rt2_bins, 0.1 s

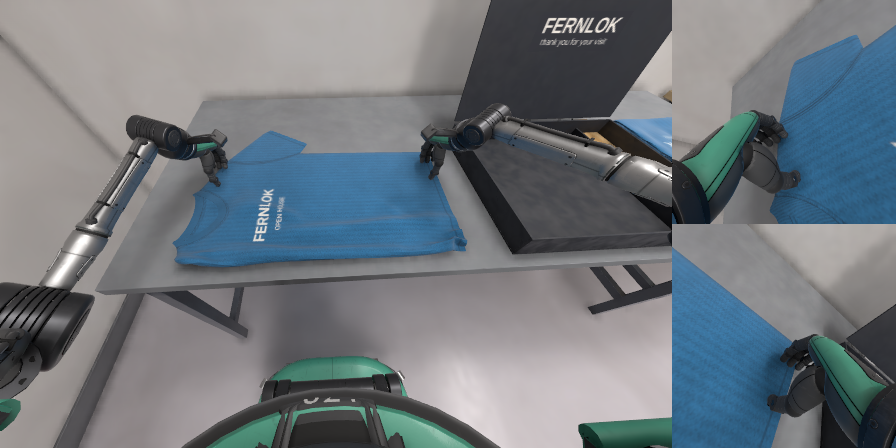R 649 -301 27, 1 0 -100, 100 2 1, 55, tips 15 12 124, 21 82 126, 4 82 126, -13 83 122, -28 85 109. L 646 299 26, 2 1 -100, -100 -2 -2, 55, tips 15 -12 124, 21 -82 125, 4 -82 125, -12 -82 122, -28 -84 109. Base. Camera 144 -4 461, 58 -3 -81, -5 -100 1

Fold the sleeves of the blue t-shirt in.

0 128 128 127 128 128 128 108 128 128 128 128 128 128 128 128 128 128 128 128 128 128 128 128 127 127 128 128 128 110 128 128 128 128 128 128 128 128 128 128 128 128 128 128 128 128 128 128
